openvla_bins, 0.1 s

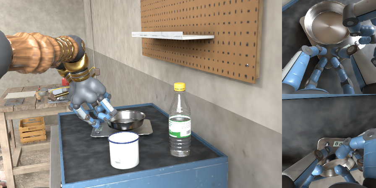R -157 104 1026, 20 87 46, 50 -49 72, 15, tips 0 0 179, 34 0 132, 0 34 132, -34 0 132. L -154 91 1137, 58 81 -11, 15 -24 -96, 25, tips 0 22 178, 23 0 179, 0 -22 179, -22 0 179. Camera 1333, -4 -98 -22

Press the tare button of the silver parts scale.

127 125 124 128 128 128 20 128 128 128 128 128 128 128 128 128 128 128 128 127 123 127 128 128 128 59 128 133 128 132 128 129 129 123 127 122 129 127
